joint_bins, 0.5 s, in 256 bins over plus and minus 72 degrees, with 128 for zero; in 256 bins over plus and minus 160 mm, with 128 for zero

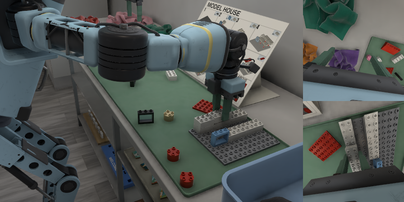R joints 118 70 -98 84 90 -83 13, 509 -517 50, 1 -2 -100, 2 -100 2, 30. L joints 134 40 -103 87 103 -89 46, 563 242 163, 0 0 -100, 0 -100 0, 110. Torso joints 404. Base. Camera 21 -1059 490, 38 78 -50, 90 -44 0

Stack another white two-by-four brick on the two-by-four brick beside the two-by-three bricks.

127 128 128 128 128 128 128 0 128 128 128 128 128 128 128 255 128 128 128 128
